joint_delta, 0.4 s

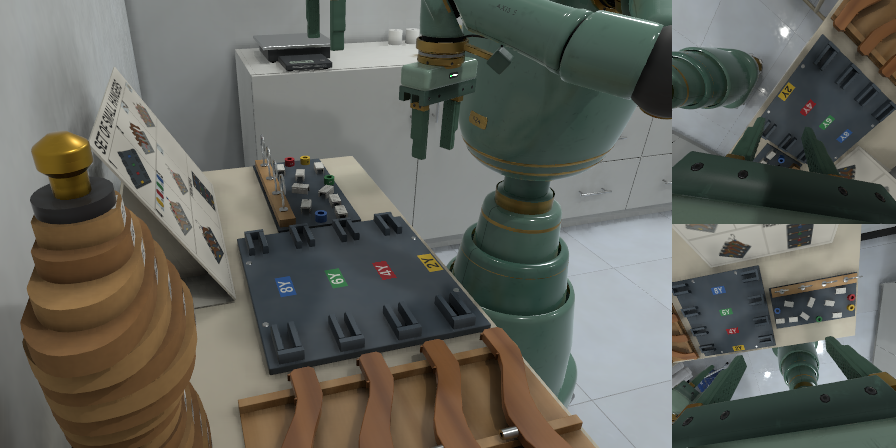R joints 122 7 -105 80 -94 100 -142, 475 8 335, 0 0 -100, 0 -100 0, 110. L joints 73 53 -67 127 128 -128 46, 378 221 209, -1 1 -100, 94 35 0, 52. Torso joints 355. Base. Camera 764 869 487, -30 -82 -49, -94 34 0

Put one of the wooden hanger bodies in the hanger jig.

R499500500500500499501500 L403375506449389482286500
